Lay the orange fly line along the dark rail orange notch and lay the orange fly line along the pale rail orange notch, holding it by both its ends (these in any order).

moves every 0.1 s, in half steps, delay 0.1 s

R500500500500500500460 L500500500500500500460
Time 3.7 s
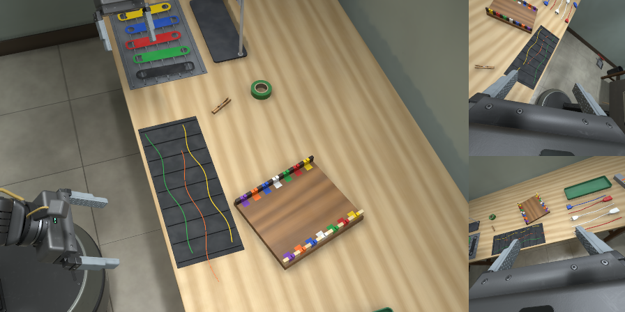C555 R446723368573564525528504404110e359702307 L437748510526567431418477447110e367721589

R505512504499496502460 L503508497502500501460
R514530509497490501460 L509522490503500499460
R529556514495482503460 L520540479505500497460
R541580518494476506460 L526556471507500498460
R548594520491470508462 L532564466509498499460
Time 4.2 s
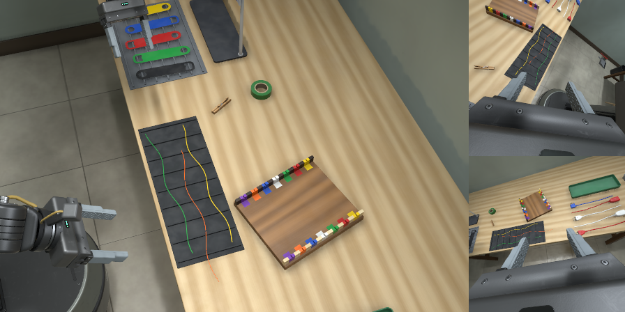C555 R451734371568567531539502408062e368709305 L440755507527569433418480446065e371723587

R548596522492470506500 L532568466509498497469
R546594521492470506500 L530566468509500497500
R544592521492470506500 L527566469509500497500
R546594521492468506500 L530564468509498497500
R548596520492470506500 L531566468509498497500
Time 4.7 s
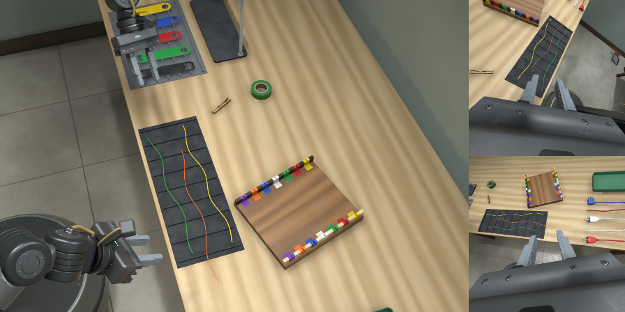C555 R463759376553573543563499423038e384721305 L448773498529574439418486444034e380730579

R548596520492470506500 L531566468509498497500
R548596522492470506500 L531568468509500497500
R546594521492470506500 L530566468509500497500
R545594523492470506500 L530564466509498497500
R542596524492470506500 L528566465509498497500
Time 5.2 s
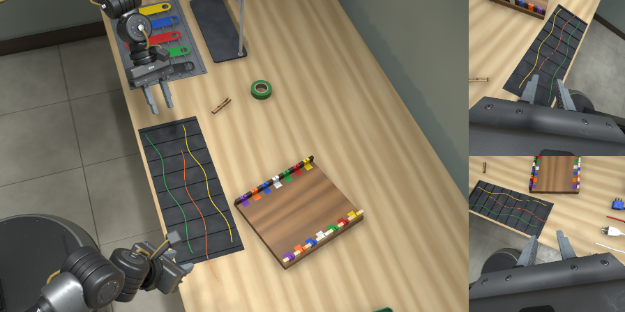C555 R475781381538578549581498441038e398730308 L455788490531578445418492443034e387736570

R541596528492470506500 L530564466509498497500
R535590528492472506500 L527562469509500497500
R530580531492474504500 L525554470508500496500
R519558525495482503500 L516542478505498497500
R510538520495488503500 L509528486505498497500
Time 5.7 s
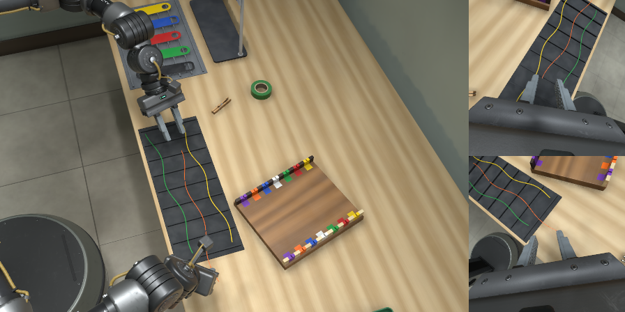C555 R484805389520583552593500464038e418749321 L463805481533581452419499442034e395744557

R504518512497494501500 L504512493
hold
hold
hold
R505506510498500499483 L508508488500500500483
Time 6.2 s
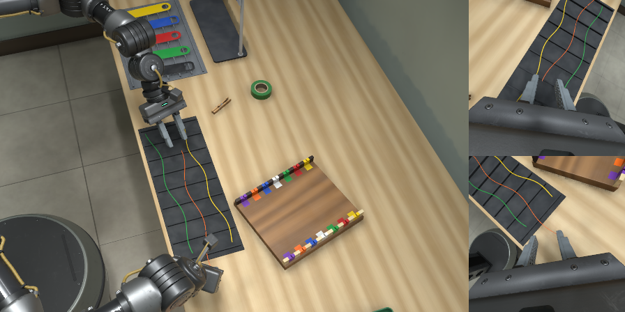C555 R485808391518584552594500467038e420750323 L463807480534582453419500442034e396744556

R512516521 L518516477
R516528528 L523526470
R515534526 L523532470499500502500
R511532518 L516534478
R504528512 L511528487
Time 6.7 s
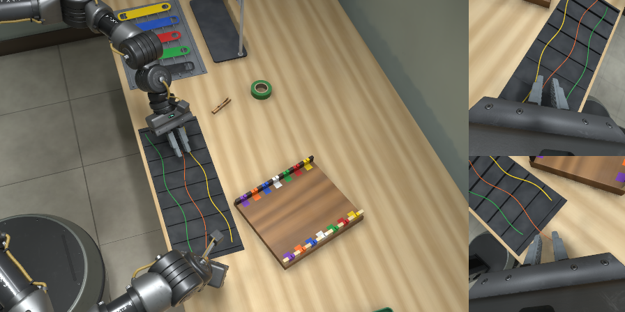C555 R488814396518584551594500467021e425755328 L468813474533582453419499442017e399748547

R501520504 L504522495
R501512503 L501514498
hold
R499502502
L500500500
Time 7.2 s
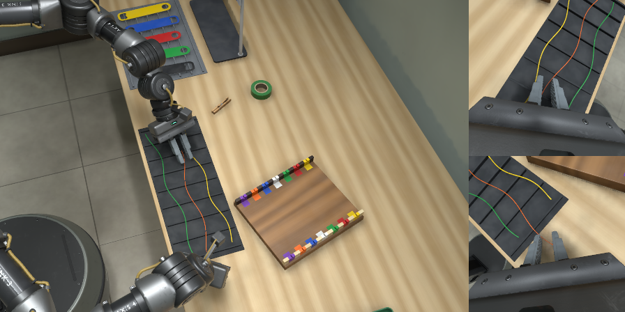C555 R489817397518584551594500467021e425757329 L469817473533582453419499442017e399750545

R498500499500500500479 L500500500500500500483
hold
hold
hold
hold
hold
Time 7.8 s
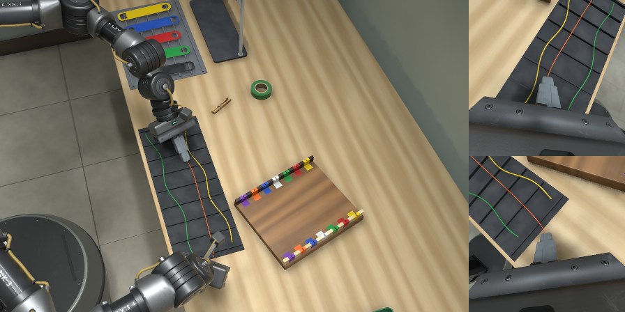C555 R488817397518584551594500467000e425757328 L469817473533582453419499442000e399750545

R500494500 L500494500
R500484500 L500486500
R503470499 L503470499
R509456499 L507458498
R517452499 L516452497
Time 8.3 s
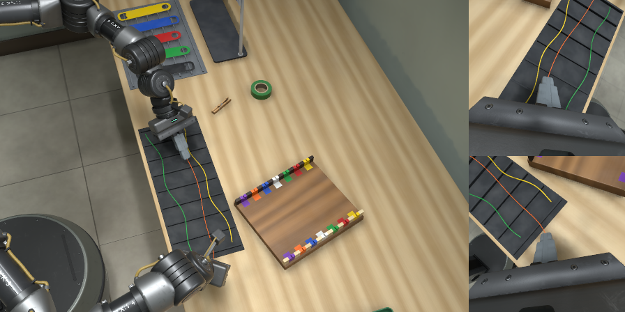C555 R489812396518584551594500467000e425755329 L469811473533582453419499442000e400746545

R526458498 L525458495
R524472497 L525470495
R514486496
hold
L499500502
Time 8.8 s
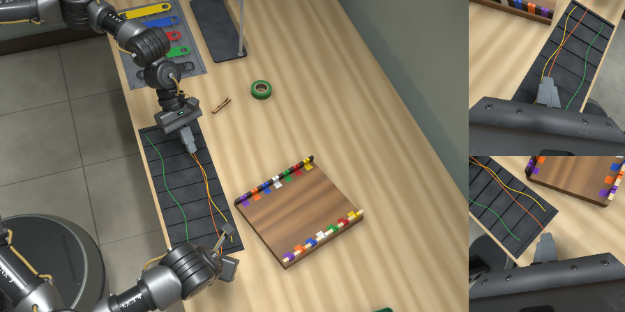C555 R493806396518584551594500467000e428753331 L474805472533582453419499442000e401742541

hold
L500500500
hold
hold
R521496501501504498500e505488504 L509496497499494497500
R544490500503508497500e517484514 L523492495497484495500
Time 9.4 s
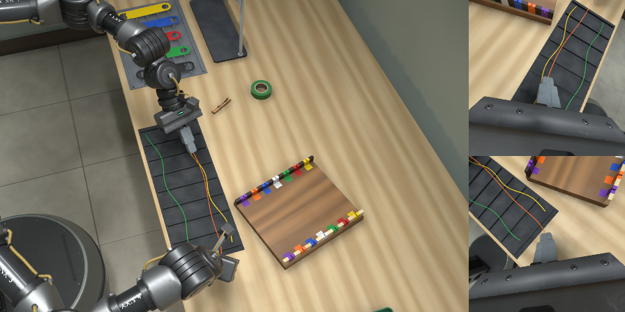C555 R494806396518584551594500467000e428753331 L474805472533582453419499441000e401742541

R571486500505514497500e528488530 L537488489496474494500
R590486500506520496500 L549488486494468492500
R603490500506522496500 L556492483495464490500
R605494501506522496500 L556496483495464490500
R605496501506522496500 L557496481495462490500
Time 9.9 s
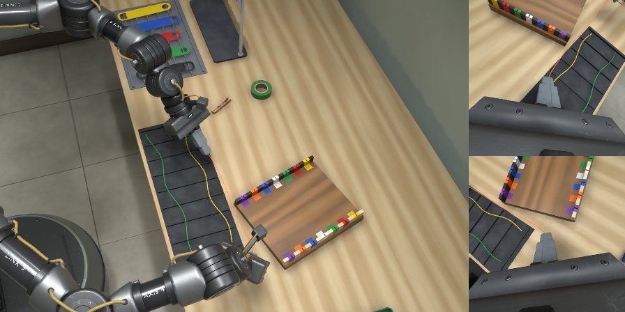C555 R515803396528581552588499453000e436750340 L485803469550577460436501423000e402743536

R603500500506522494500 L556502483494462492500
R592506501506518496500 L549506485494468492500
R579512503505516497500 L542508487496472492500
R570514506505516497500e544468609 L535510488496474492500
R562514504504516495500e534480608 L529514488498476493500
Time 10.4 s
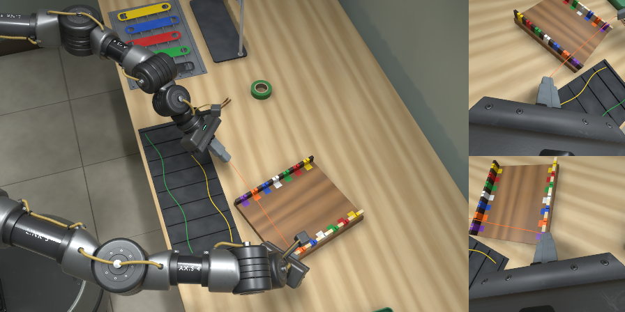C555 R538804396538577551580501440000e449746362 L498804464564572473461501408000e404747522

R556508495500514494500e520496574 L526516492498480493500
R543508497499510496500e508510545 L520514492497484495500
R525512500501506498500 L510512495499490497500
R513508500 L503508499501494498500
L502502501
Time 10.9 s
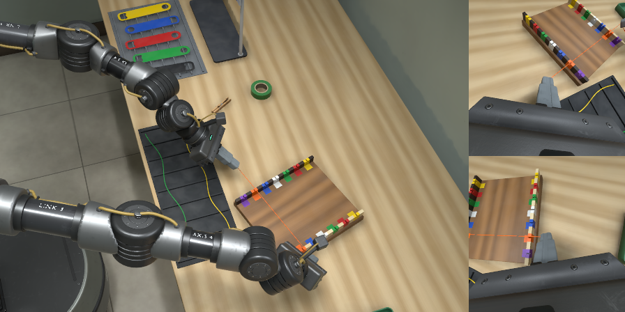C555 R548807396544575549574500433000e454744379 L503808462570569482474500403000e404750512

R502500501
hold
hold
hold
hold
hold
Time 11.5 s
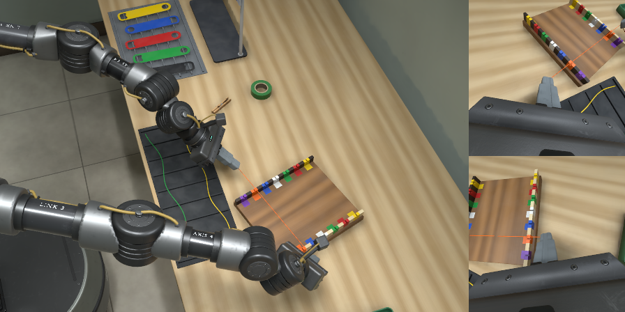C555 R549807396545575549574499433000e454745380 L503808462571569482475500403000e404751511

L497498501
hold
hold
L499500502
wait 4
R499502497 L498502499
R497504497e497500484 L498504499
R497506497e496500480 L498506499
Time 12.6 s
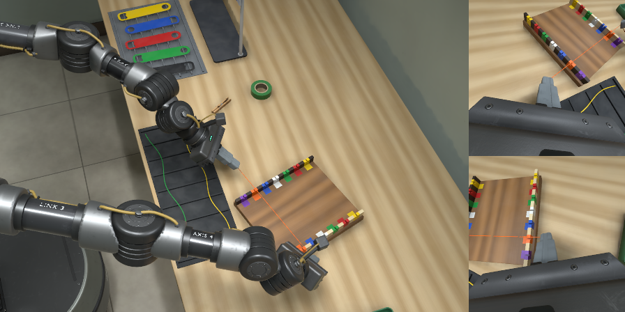C555 R549808396545575549574499433000e454745380 L503808462571569482475500403000e404751511

R499506497e497500482 L497508501
R500510500 L499510502
R500512500 L499512502
R500512500 L500514500
R500510500 L499512502
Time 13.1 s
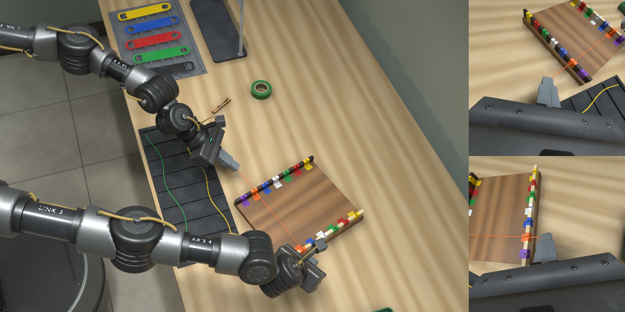C555 R548810396545575549574499433000e453747377 L503811462570569482475500403000e403753511

L497506501
hold
hold
hold
hold
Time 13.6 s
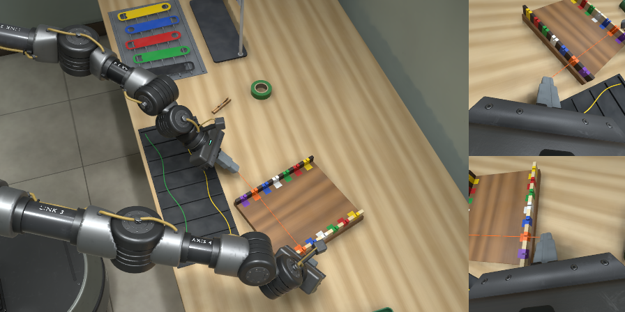C555 R548811396545575549574499433000e453747377 L503812462571569482475500403000e403753511

R497504501 L503504499
R497506503 L503506497
R497506503 L501506496
R499504504500500500522 L501502498500500500522
hold
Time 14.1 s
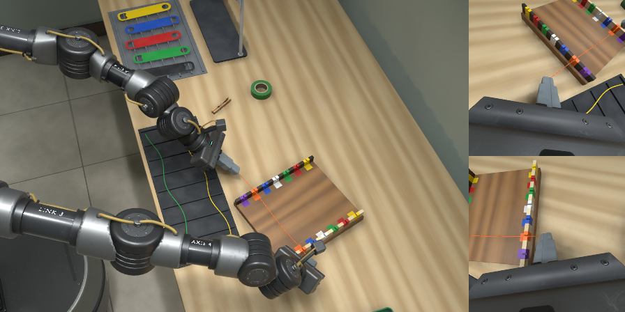C555 R548813396545575549574499433000e453748377 L503813462570569482475500403000e403754509

hold
hold
L499500497
hold
R496498499 L497498501
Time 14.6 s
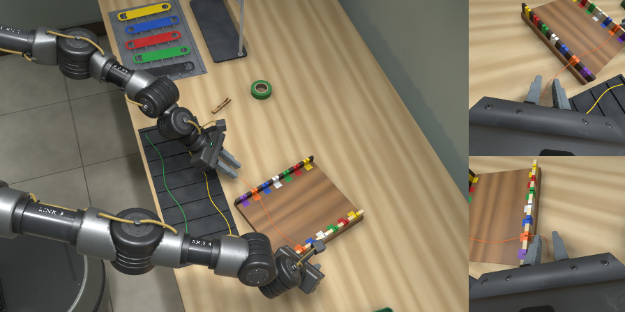C555 R548813396545575549574499433022e453748377 L503813462570569482475500403022e403754509

R490490491 L488488504
R483474480500500500514 L475474506500500500514
R474444470 L461446510
R465418465500500500538 L452422512500500500538
R462408462 L449410513
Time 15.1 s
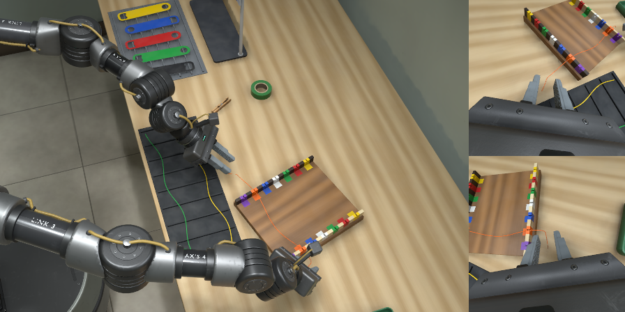C555 R544805392545575548574499433036e450744366 L498806463571569482475500403035e404751517

R464418467 L452420512
R479452480 L472450510
R494482494
hold
R502502501
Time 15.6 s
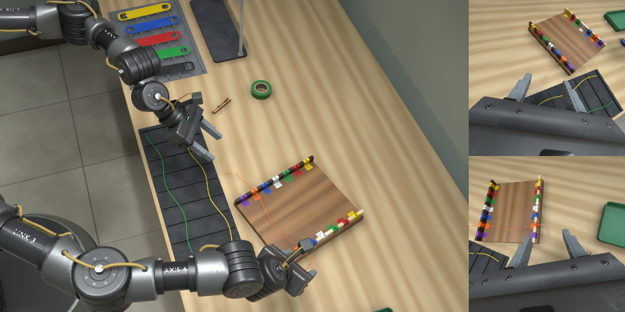C555 R539792386545575548574499433060e444736351 L490793465571569482475501403060e404744528

hold
hold
R497498501 L498498499
R497498501 L498498499
hold
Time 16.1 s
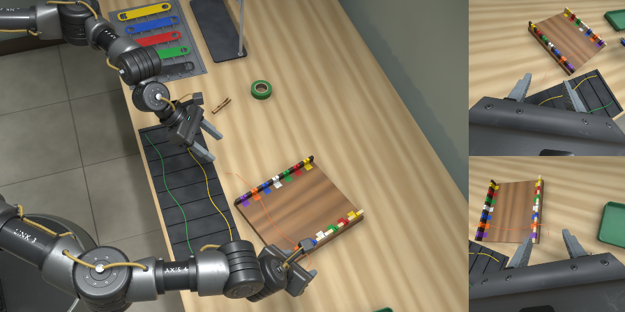C555 R538792386545575548574499433060e444736350 L490792465570569482475500403060e404744528

L498500499
hold
hold
hold
hold
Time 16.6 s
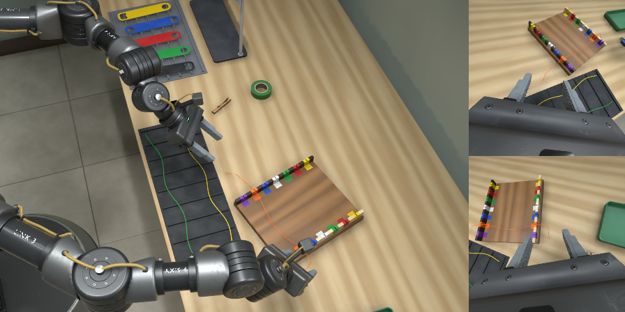C555 R538792386545575548574499433060e444736350 L490792465570569482475500403060e404744528

hold
hold
hold
hold
hold
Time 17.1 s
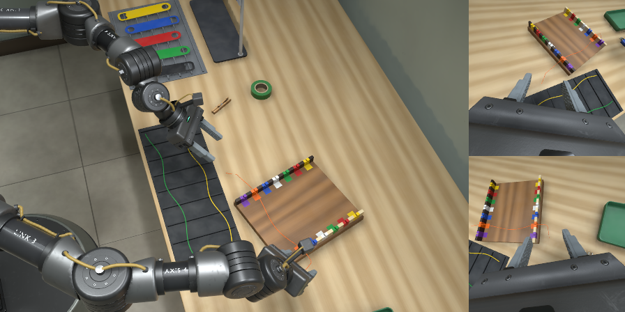C555 R538792386545575548574499433060e444736350 L490792465570569482475500403060e404744528

done
